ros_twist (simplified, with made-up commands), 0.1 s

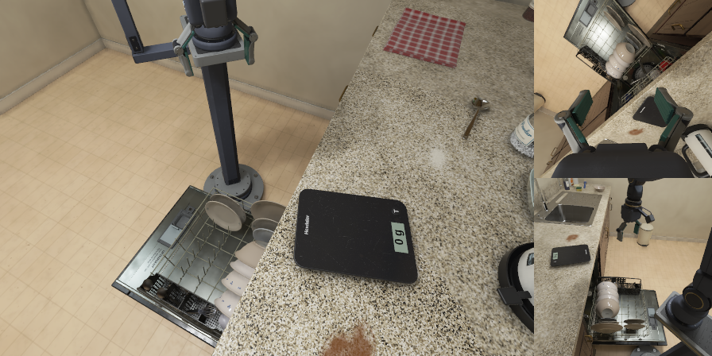R 470 -52 1131, 0 2 -100, 2 100 2, 96. Camera 913 -121 1414, -54 20 -82, 33 95 1

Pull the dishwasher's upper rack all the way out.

twist: {linear: {x: 0.090, y: 0.039, z: -0.241}, angular: {x: 0.46, y: 0.00, z: -0.41}}
gripper: {position: 0.056}
